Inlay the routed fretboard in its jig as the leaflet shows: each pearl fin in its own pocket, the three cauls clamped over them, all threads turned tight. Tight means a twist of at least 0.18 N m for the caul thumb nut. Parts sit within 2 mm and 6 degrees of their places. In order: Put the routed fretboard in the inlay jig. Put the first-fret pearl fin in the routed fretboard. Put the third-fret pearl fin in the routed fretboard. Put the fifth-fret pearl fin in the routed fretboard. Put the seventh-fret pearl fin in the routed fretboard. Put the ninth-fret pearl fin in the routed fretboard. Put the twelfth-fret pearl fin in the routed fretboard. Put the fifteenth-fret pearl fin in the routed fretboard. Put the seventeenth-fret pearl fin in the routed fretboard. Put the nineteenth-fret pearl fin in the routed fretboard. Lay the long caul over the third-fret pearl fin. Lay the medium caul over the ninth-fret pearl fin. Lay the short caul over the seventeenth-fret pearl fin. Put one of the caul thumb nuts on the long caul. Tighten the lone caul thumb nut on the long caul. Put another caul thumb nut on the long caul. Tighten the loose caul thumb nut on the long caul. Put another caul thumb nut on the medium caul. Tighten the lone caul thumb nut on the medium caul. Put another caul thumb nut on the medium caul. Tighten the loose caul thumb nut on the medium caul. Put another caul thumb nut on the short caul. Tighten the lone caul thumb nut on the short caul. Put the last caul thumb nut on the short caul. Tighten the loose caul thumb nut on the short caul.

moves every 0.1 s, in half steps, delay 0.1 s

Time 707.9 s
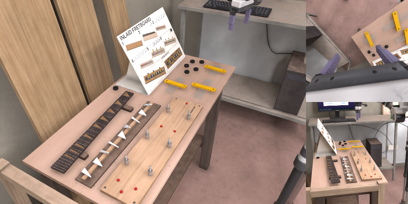C538 R599630557499600499424499436110e687589544

hold
B501502503
B503509511
B506518521
B509526531
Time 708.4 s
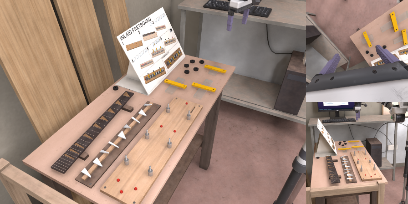C538 R594629554499600499425499434110e684589543

B510532538
B511536542
B512537543
B511535542
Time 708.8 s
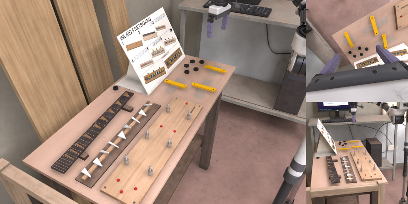C538 R565629536499600499433499426110e658589536

B510531538
B508526531
B506518521
B503509511
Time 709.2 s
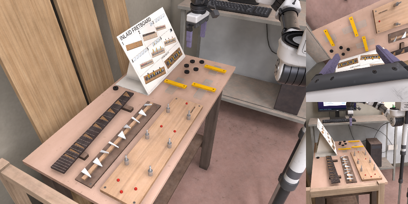C538 R541630516500600499441499419110e631589526

hold
hold
hold
hold
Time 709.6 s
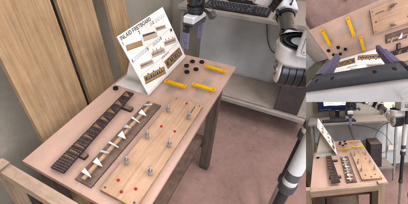C538 R539629515499600499442499418110e627589524

R496502498500500500460
R485506489500506500500
R466510477500514500500
R438520457500526500500
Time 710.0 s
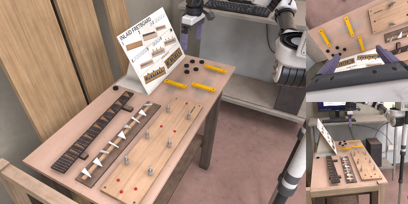C538 R537630513499600499440499420110e626589524

R414530441500536500500
R401534431500540500500
R395534429502542501500e383510500
R393536428502542501500e379520494
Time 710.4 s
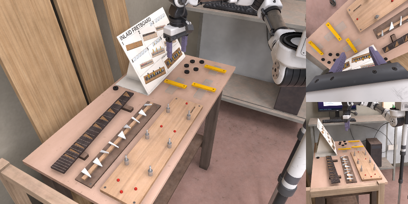C538 R518637500500600499421500439070e608586524

R395538429499542502500
R395538429499542502500
R395540429501542503500
R395542429501542503500
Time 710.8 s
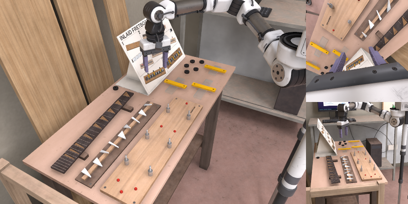C538 R496645483501600500406500467070e582589519

R395542429499542502500
R395544429499542502500
R397548430499542502500
R397552430499542502500
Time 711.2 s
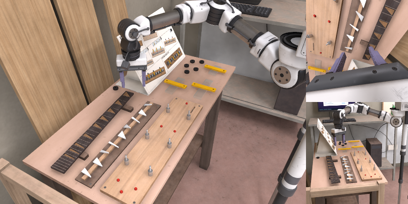C538 R474654467501600499400501498070e558592507

R400556433502542501500
R407564438502542501500
R416566446501542503500
R444560464499534502500
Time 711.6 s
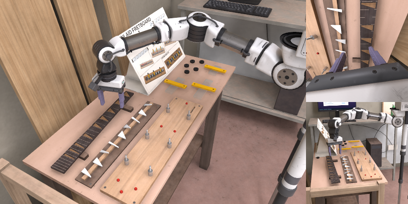C538 R453667453501600500404501529070e538601489

R471546482499524502500
R489526495
R497508501501504503500
hold
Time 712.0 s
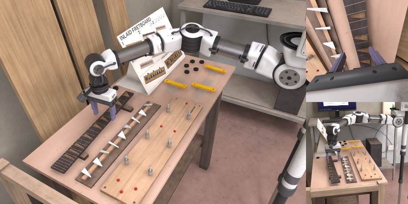C538 R448676449501600500410501543070e532608480

R500500500500500500500
hold
hold
hold
R495508502
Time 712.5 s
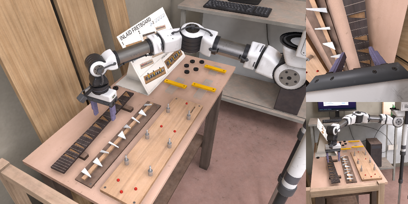C538 R448676449500600500410500543070e532608480

R487518505
R479532504500502500500
R476538505
R483536504500502500500
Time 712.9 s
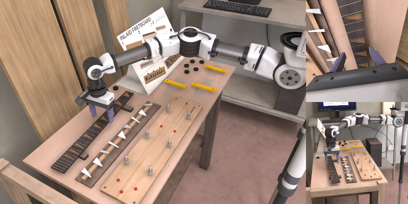C538 R444681449500600500410501544070e530611478

R492526503
R497514501
R500504500
hold
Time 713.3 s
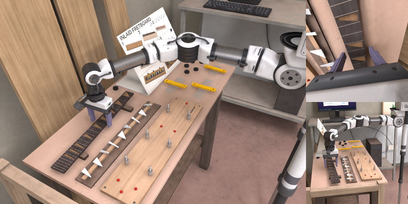C538 R443685450501600500411501545070e529615475

R500500500
R500500500500500500460
R500500500500500500460
R500500500500500500460
R500500500500500500460
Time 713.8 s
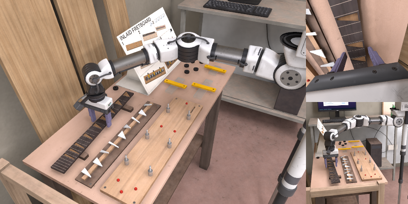C538 R443685450501600500411501545057e529615475

R500500500500500500460
R500500500500500500490
R500496500500500500490
R500480500500500500490
R505456498
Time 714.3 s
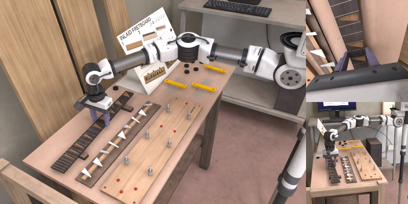C538 R443685450501600500411501545049e529615475

R523426492500502500500
R545406484
R576414473498502499500
R602438462498502499500
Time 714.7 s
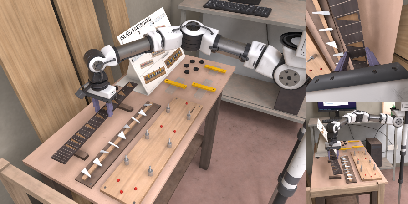C538 R450669448500600500411500546049e532606480

R617464457
R625482454499502497500
R627494453499504497500e552458543
R627500453e546478541
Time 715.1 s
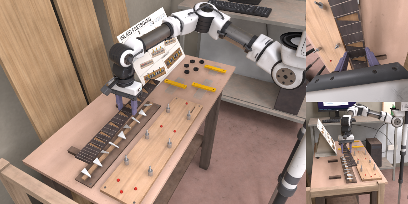C538 R475661439500600500412500547049e544594494

R626504452499502497500e538502539
R618516455499502497500e528506531
R579554470500502500500e510518517
R538590486500502500500e494538510
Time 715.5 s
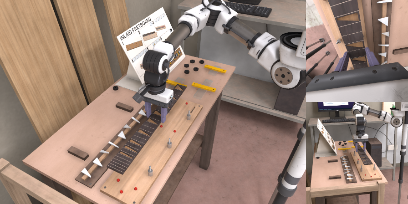C538 R500664430500600500413500549049e553591502

R513586495e486540503
R503556497498502499500
R501526498
R500510500
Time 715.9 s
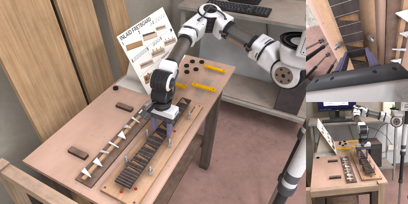C538 R503680429501600500413501550049e551598503

hold
hold
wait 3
R499508497
R496518494
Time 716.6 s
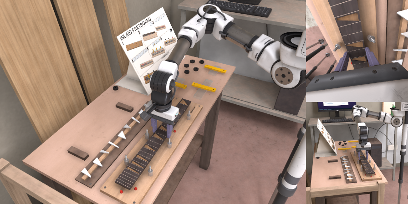C538 R503680429500600500413501550049e550599503

R498520495
R499516497
R501508498
R500502500
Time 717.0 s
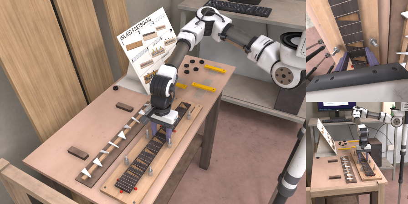C538 R503684428500600500413501550049e549601502

R500500500
hold
hold
R500500500500500500512
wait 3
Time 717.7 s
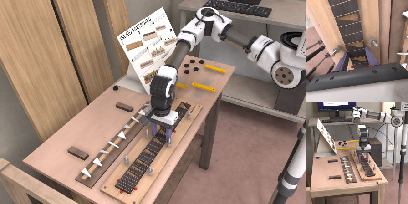C538 R503685428500600500413500550054e549601502

hold
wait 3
R500484500500500500482
R498464499
R491436501
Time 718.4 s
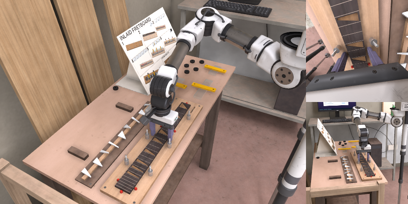C538 R503683428500600500413500550061e549601502

R477422503
R439444507
R399478510
R381500511500498500500
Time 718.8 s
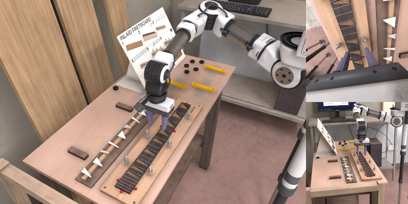C538 R496670429500600500413500550043e549595500

R383512512
R398534512
R418554510
R453554504
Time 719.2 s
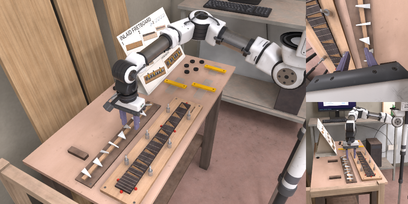C538 R472672431501600499413501549043e539602490

R482542501
R496524500
R498510499
R500504500
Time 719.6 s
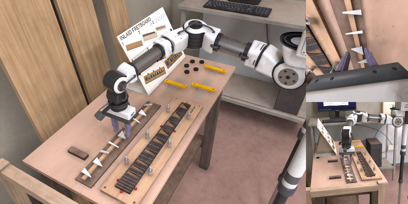C538 R466681431501600500413501549043e536607486

hold
hold
hold
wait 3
R500506500
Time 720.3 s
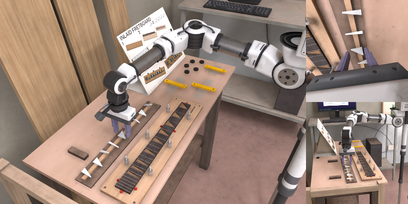C538 R466682431500600500413500549043e536608487

R500514500
R500516500500502500500
R500514500
R500508500
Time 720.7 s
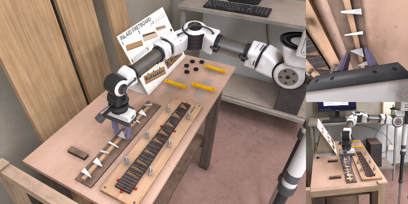C538 R466684431500600500413500550043e535609487

hold
hold
R500500500500500500487
hold
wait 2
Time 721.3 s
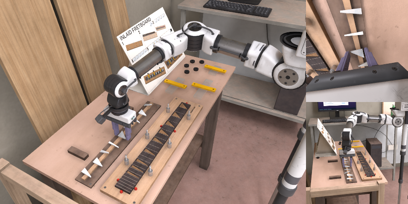C538 R466685431500600500413500550038e535609487

hold
hold
R502484501500500500494
R507464505
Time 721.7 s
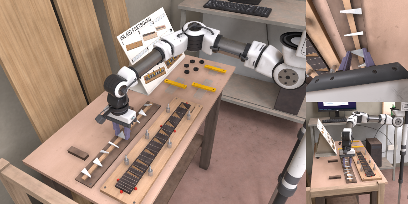C538 R466685431500600500413500550035e535609487

R530442521
R558434537
R582446553
R598466562
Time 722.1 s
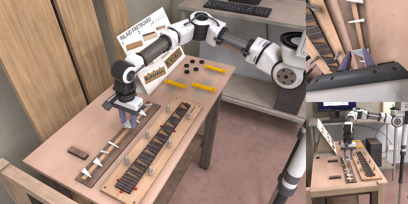C538 R474673437499600500413500550035e541602493

R606484568
R608492568
R608498568
R609502566
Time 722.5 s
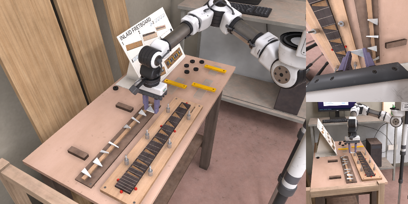C538 R496669452499600500413499550035e560595510

R609508566
R604514567499500497500
R594534560
R579550550
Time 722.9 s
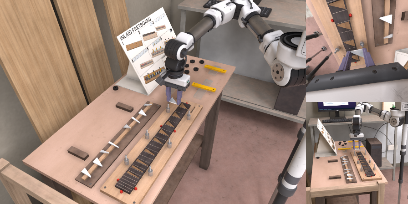C538 R519671467500600499413500550035e584593522

R549550529
R521540513
R505524504
R500510500
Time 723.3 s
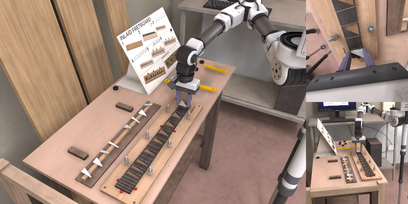C538 R527681472500600499413501550035e596597526

hold
R500500500
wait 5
R500502500
R503504499
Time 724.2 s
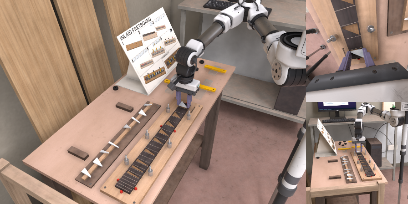C538 R527682472500600500413500550035e596598526

R503504499
R500504500
R500504500
R500504500
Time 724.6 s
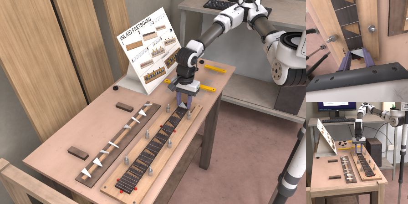C538 R528683472500600500413501550035e596598526

hold
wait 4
R500500500500500500511
hold
hold
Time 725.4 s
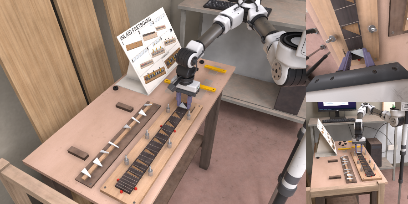C538 R528683472500600500413501550035e596598526

hold
hold
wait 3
R498484499
R492466499
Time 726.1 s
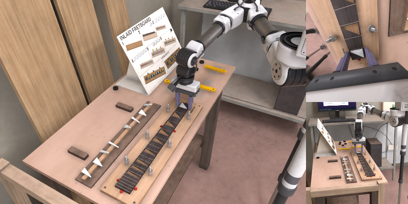C538 R528683472500600499413501550046e596598526

R467448495
R435438489
R407452483
R388476482
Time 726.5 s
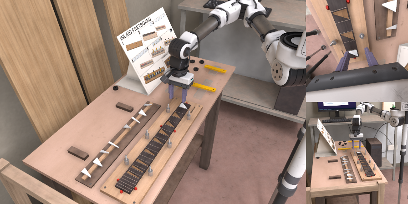C538 R518671470500600499414501550046e591594524

R380496481
R382510482
R397534483
R415552487
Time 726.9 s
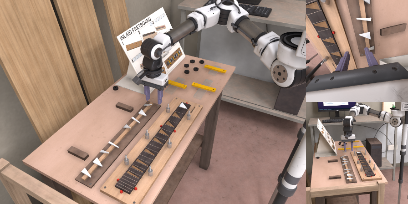C538 R493671466501600499414501550046e570597516

R449552492
R481540499
R497524501
R500512500
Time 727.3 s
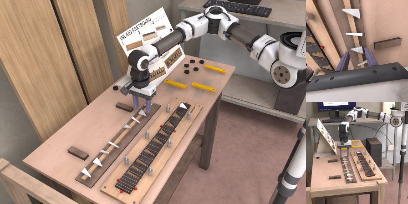C538 R484681464501600499414501550046e559603511

hold
hold
hold
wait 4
R500506500
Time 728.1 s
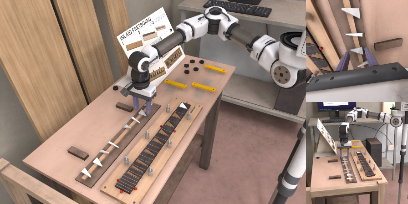C538 R484682464501600499413501550046e559604511

R502512501
R502516501
R503516499
hold
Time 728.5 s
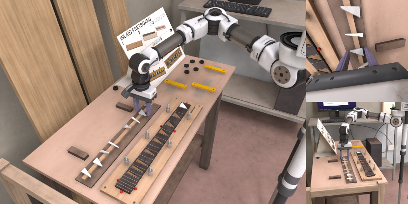C538 R484684464501600499414501550046e559605512

R500502500
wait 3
R500500500500500500487
hold
hold
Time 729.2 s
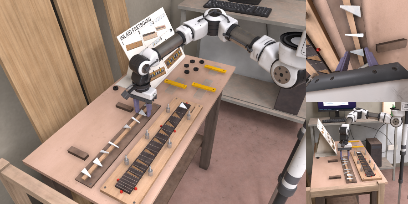C538 R484685464501600499414501550045e559606512

hold
hold
hold
R500484500500500500494
R503462499
